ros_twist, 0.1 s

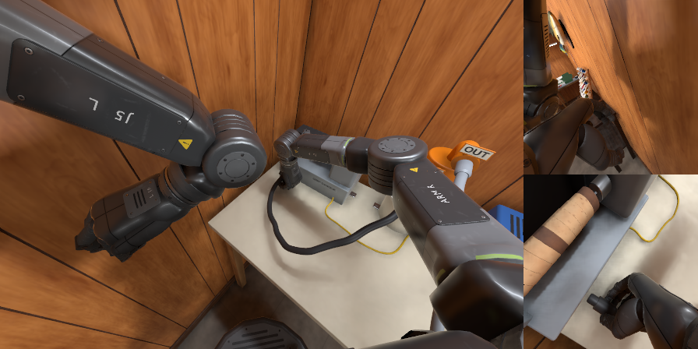R 615 -195 862, 54 27 -80, -58 -56 -59, 19, tips 16 28 124, 22 62 127, 5 62 126, -13 58 122, -28 54 109. L 260 162 1175, 15 38 -91, 41 -86 -30, 50, tips 15 -14 124, 24 -79 125, 6 -80 125, -10 -40 66, -22 -39 60. Base. Head -9 46. Camera 73 -14 1464, 68 -11 -72, -16 -99 0

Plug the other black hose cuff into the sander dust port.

right_twist: {linear: {x: 0.024, y: -0.015, z: -0.007}, angular: {x: 0.00, y: 0.00, z: 0.00}}
right_gripper: {position: 0.004}
right_thumb: {thumb_x: 0.000, thumb_y: 0.000, thumb_z: 0.000}
right_index: {index_x: 0.000, index_y: 0.000, index_z: 0.000}
right_middle: {middle_x: 0.000, middle_y: 0.000, middle_z: 0.000}
right_ring: {ring_x: 0.000, ring_y: 0.000, ring_z: 0.000}
right_little: {little_x: 0.000, little_y: 0.000, little_z: 0.000}
left_twist: {linear: {x: 0.000, y: 0.000, z: 0.000}, angular: {x: 0.00, y: 0.00, z: 0.00}}
left_gripper: {position: 0.050}
left_thumb: {thumb_x: 0.000, thumb_y: 0.000, thumb_z: 0.000}
left_index: {index_x: 0.000, index_y: 0.000, index_z: 0.000}
left_middle: {middle_x: 0.000, middle_y: 0.000, middle_z: 0.000}
left_ring: {ring_x: 0.000, ring_y: 0.000, ring_z: 0.000}
left_little: {little_x: 0.000, little_y: 0.000, little_z: 0.000}
cmd_vel: {linear: {x: 0.000, y: 0.000}, angular: {z: 0.00}}
head: {pan: 0.00, tilt: 0.00}
